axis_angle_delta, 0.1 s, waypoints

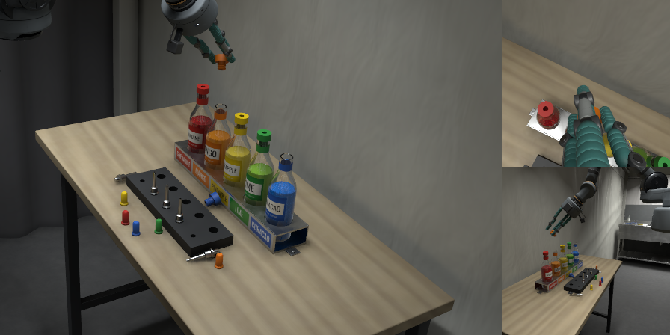R 662 55 317, 64 23 -73, 75 -37 54, 33. Camera -137 -1221 883, 51 71 -49, 84 -54 9

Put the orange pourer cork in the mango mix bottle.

position: 0.5 -0.8 0.3; rotation: 0.76 -0.59 -0.27 11.8; gripper: 2.4
